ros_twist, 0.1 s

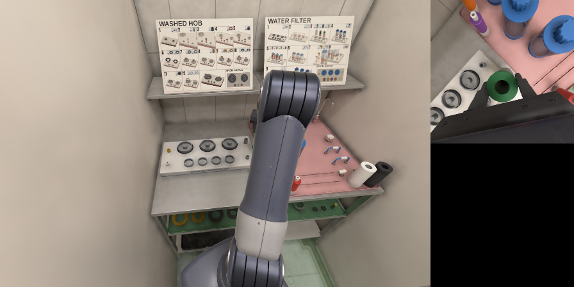R 492 -350 198, 17 -20 -97, -74 -68 1, 57. Base. Camera 15 117 738, 64 -30 -70, -43 -90 0

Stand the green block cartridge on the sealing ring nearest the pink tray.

twist: {linear: {x: 0.166, y: 0.141, z: 0.040}, angular: {x: 0.06, y: 0.01, z: -0.01}}
gripper: {position: 0.047}
cmd_vel: {linear: {x: 0.000, y: 0.000}, angular: {z: 0.00}}
